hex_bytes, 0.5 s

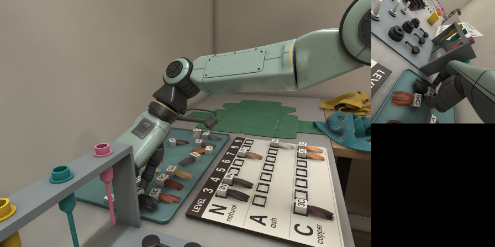R -119 309 484, -24 96 17, -59 0 -81, 10, tips 19 34 148, 21 76 150, 8 52 85, -13 48 76. Base. Camera 1149, -1 32 95, 100 3 0

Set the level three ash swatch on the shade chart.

AA65E15277BC7FC70FFFF8008008008008008008018027B980080F7C9800800800
